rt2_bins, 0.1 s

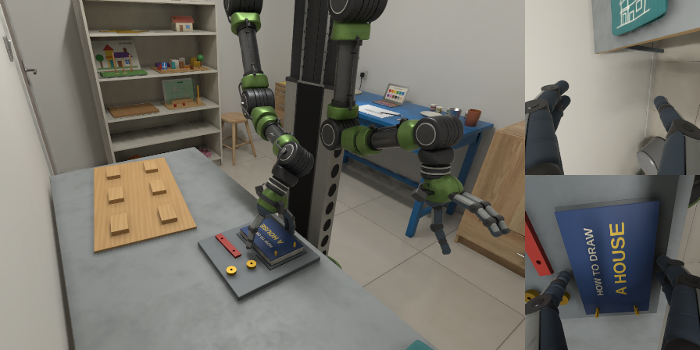R 406 234 44, 0 0 -100, -97 22 0, 122, tips 0 -70 146, 12 69 147, -12 69 147. L 268 663 199, 33 74 -58, -24 -53 -81, 120, tips 0 69 146, 12 -68 147, -12 -68 147. Base. Camera 957 701 611, -65 -60 -46, -69 73 2

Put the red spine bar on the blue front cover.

0 128 128 135 128 128 128 9 128 128 128 128 128 128 128 128 128 128 128 135 128 128 128 12 128 128 128 128 128 128 128 128 128 128 128 128
